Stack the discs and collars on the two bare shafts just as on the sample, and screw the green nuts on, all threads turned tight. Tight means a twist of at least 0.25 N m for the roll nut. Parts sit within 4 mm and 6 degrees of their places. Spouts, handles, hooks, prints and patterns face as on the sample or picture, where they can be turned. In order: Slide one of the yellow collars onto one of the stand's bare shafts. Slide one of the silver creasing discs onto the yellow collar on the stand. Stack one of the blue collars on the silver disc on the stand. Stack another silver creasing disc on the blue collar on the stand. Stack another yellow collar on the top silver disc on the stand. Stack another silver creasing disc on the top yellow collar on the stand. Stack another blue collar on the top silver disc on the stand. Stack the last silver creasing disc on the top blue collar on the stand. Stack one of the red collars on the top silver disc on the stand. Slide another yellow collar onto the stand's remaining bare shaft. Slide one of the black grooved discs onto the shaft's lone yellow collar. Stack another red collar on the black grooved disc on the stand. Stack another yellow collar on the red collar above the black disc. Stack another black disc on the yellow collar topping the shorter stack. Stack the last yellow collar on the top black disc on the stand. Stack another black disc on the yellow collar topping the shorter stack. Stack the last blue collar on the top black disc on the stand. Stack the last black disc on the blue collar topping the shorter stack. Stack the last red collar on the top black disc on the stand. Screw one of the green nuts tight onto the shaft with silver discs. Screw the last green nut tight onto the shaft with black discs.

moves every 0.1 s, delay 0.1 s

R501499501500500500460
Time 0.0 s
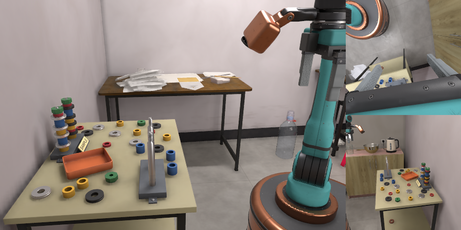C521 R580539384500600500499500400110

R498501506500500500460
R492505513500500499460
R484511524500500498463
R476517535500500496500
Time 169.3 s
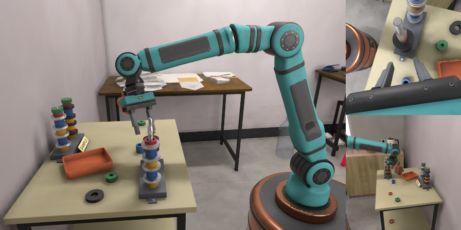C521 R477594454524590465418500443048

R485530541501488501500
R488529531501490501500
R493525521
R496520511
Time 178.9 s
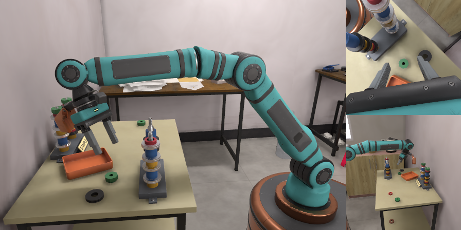C521 R452593419539590482458500409066

R486531464499489500500
R489528472500491499500
R493523483500494499500
R496517490
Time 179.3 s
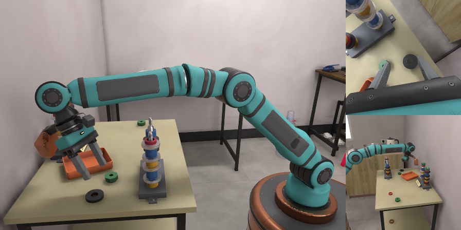C521 R446604406541590487470500404066

R499510496
R500505499
hold
hold
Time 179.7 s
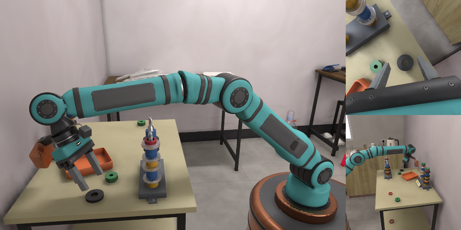C521 R445609403542590489473500404066

hold
hold
R502508501
R502518501
R502525501
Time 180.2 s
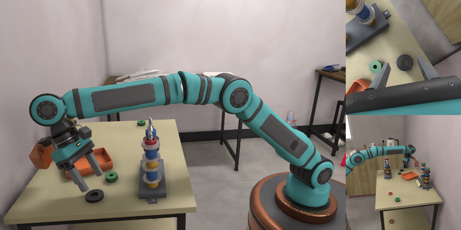C521 R445610403542590488473500404066

R501525501
R501520501
R501514501
R501508501
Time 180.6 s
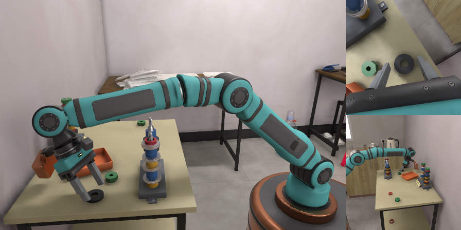C521 R445618403542590488473500404066

hold
hold
R501499501
R501499501500500500475
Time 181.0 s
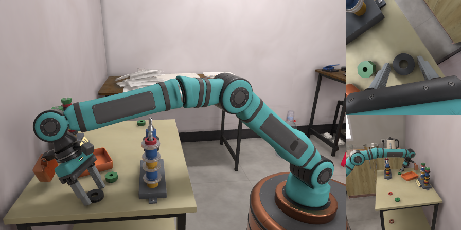C521 R445621403542590488473500404066

hold
hold
hold
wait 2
R501488501499501501500
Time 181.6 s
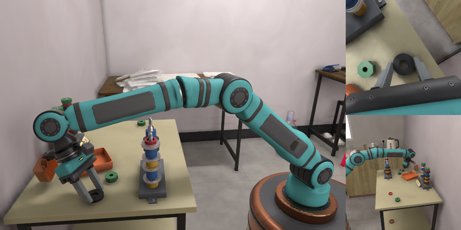C521 R445621403543590489473500404050

R503476503499503501500
R509460509500508501500
R517451515500513500500
R524445522500517500500
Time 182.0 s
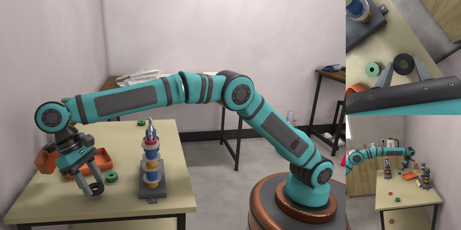C521 R447613404541590486468500405050

R529444526500519500500
R531444528500520500500
R532444528500520500500
R532444529500520500500
